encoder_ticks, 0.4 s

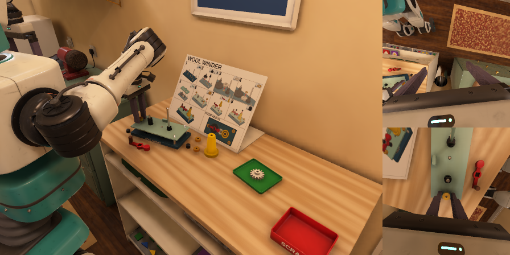R joints 103 -4 -125 61 -59 67 149, 531 14 903, 0 0 -100, -100 9 0, 31. L joints -12 118 30 110 121 -94 32, 363 369 1133, 0 0 -100, 0 100 0, 128. Torso joints 387. Base. Camera -193 -625 1454, 74 40 -54, 46 -89 -3
3219,2004,629,2741,1373,2811,3748,31,1910,3390,2388,3300,3426,974,2408,128,387,0,0,2048

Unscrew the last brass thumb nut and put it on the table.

3226,1999,615,2741,1388,2804,3872,0,1910,3389,2388,3299,3426,973,2407,128,387,0,0,2048
